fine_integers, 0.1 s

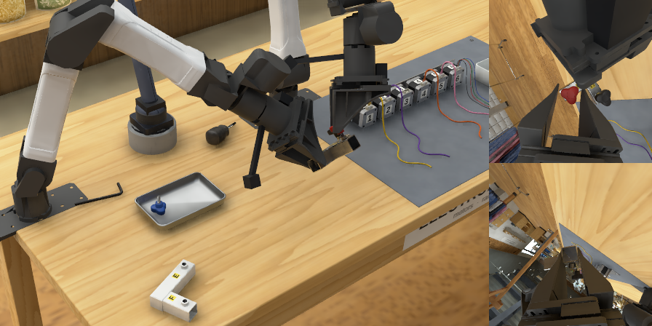R 354 134 97, 42 70 -58, -69 -17 -70, 25. L 347 181 156, 44 -30 -85, -66 53 -53, 40. Camera 1216 -700 986, -63 49 -60, 60 80 2
35375,13397,9735,-18852,11113,-29,2460,34704,18060,15648,-12145,24988,-6919,4000

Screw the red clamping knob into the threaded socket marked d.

35360,13407,9731,-18855,11111,-28,1460,34737,18013,15738,-15884,21816,-9901,4000
